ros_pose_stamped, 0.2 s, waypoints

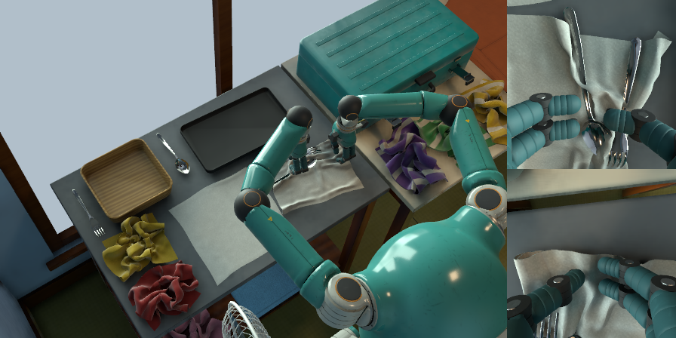R 545 -132 797, -2 1 -100, -100 1 2, 12, tips 0 -15 145, 12 14 146, -12 14 146. L 574 29 833, 1 0 -100, 98 -19 1, 18, tips 0 19 129, 12 -17 130, -12 -17 130. Base. Camera -211 707 2466, 43 -29 -85, -53 -85 2
right_pose: {position: {x: 0.5445, y: -0.1319, z: 0.7966}, orientation: {x: 0.703, y: -0.711, z: -0.012, w: 0.002}}
right_gripper: {position: 0.0119}
right_thumb: {thumb_x: 0.0000, thumb_y: -0.0149, thumb_z: 0.1450}
right_index: {index_x: 0.0115, index_y: 0.0141, index_z: 0.1462}
right_middle: {middle_x: -0.0115, middle_y: 0.0141, middle_z: 0.1463}
left_pose: {position: {x: 0.5744, y: 0.0295, z: 0.8334}, orientation: {x: 0.772, y: 0.636, z: 0.002, w: 0.002}}
left_gripper: {position: 0.0182}
left_thumb: {thumb_x: 0.0000, thumb_y: 0.0186, thumb_z: 0.1290}
left_index: {index_x: 0.0115, index_y: -0.0166, index_z: 0.1303}
left_middle: {middle_x: -0.0115, middle_y: -0.0169, middle_z: 0.1301}
base: {forward: 0.0000, left: 0.0000, turn_left: 0.000}

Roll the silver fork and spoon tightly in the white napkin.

right_pose: {position: {x: 0.5440, y: -0.1336, z: 0.7910}, orientation: {x: 0.702, y: -0.712, z: -0.014, w: 0.006}}
right_gripper: {position: 0.0164}
right_thumb: {thumb_x: 0.0000, thumb_y: -0.0186, thumb_z: 0.1467}
right_index: {index_x: 0.0115, index_y: 0.0161, index_z: 0.1472}
right_middle: {middle_x: -0.0115, middle_y: 0.0142, middle_z: 0.1463}
left_pose: {position: {x: 0.5811, y: 0.0344, z: 0.8365}, orientation: {x: 0.776, y: 0.631, z: 0.005, w: -0.004}}
left_thumb: {thumb_x: 0.0000, thumb_y: 0.0185, thumb_z: 0.1290}
left_index: {index_x: 0.0115, index_y: -0.0171, index_z: 0.1304}
left_middle: {middle_x: -0.0115, middle_y: -0.0167, middle_z: 0.1302}
base: {forward: 0.0001, left: 0.0000, turn_left: 0.000}
